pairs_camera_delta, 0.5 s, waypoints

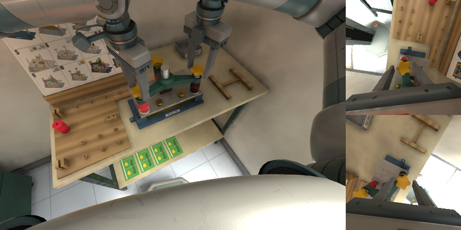R 93 -167 523, 0 53 85, 70 61 -37, 65. L -112 -81 471, 0 53 85, -70 -61 38, 64. Base. Camera 549, 0 -53 -85

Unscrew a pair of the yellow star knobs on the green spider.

R: position x=+0 y=+3 z=+5 rotation rx=+0.5 ry=+0.0 rz=+0.3 grip=-40 | L: position x=+0 y=+4 z=+6 grip=-40 | base forward=+0 left=+0 turn_left=+0.0
